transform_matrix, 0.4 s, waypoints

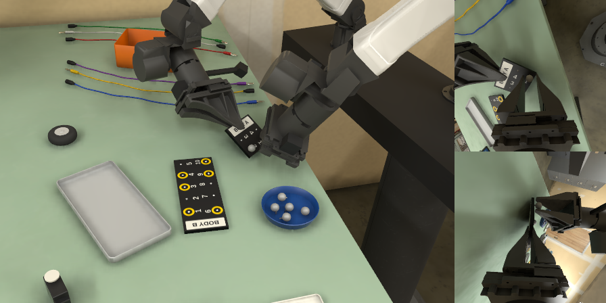R 448 -67 34, -16 86 -49, -25 45 86, 5. L 399 -31 23, 24 -46 -86, -82 38 -43, 23. Camera 776 644 563, -32 -73 -60, -93 38 3
right matrix: -0.956 -0.248 -0.159 0.448 -0.259 0.448 0.856 -0.067 -0.141 0.859 -0.493 0.034; gripper: 0.005
left matrix: -0.523 -0.818 0.241 0.399 -0.804 0.380 -0.457 -0.031 0.282 -0.433 -0.856 0.023; gripper: 0.023

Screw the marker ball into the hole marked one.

right matrix: -0.956 -0.247 -0.158 0.448 -0.257 0.449 0.856 -0.067 -0.140 0.859 -0.493 0.034; gripper: 0.000
left matrix: -0.290 -0.924 0.250 0.399 -0.881 0.156 -0.447 -0.035 0.374 -0.350 -0.859 0.024; gripper: 0.018
